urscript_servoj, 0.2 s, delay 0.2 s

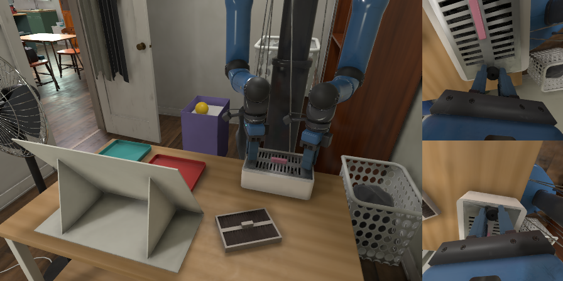R joints -23 -2 103 0 -101 -87, 396 -84 90, 0 0 -100, -94 -34 0, 27. L joints -20 -3 104 0 -101 87, 396 100 90, 0 0 -100, -92 39 0, 27. Torso joints 769. Base. Camera 1150 4 562, -83 -25 -49, -29 96 0
servoj([-0.3938, -0.0361, 1.8002, -0.0008, -1.7667, -1.5259]) # right
rq_move(183) # right
servoj([-0.3518, -0.0520, 1.8162, -0.0014, -1.7643, 1.5170]) # left
rq_move(182) # left
set_torso([0.769])
set_base([0.000, 0.000, 0.0000])

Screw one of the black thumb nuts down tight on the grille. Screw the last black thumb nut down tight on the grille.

servoj([-0.3892, -0.0385, 1.8018, 0.0025, -1.7648, -0.6356]) # right
rq_move(199) # right
servoj([-0.3513, -0.0520, 1.8154, -0.0009, -1.7626, 0.6317]) # left
rq_move(198) # left
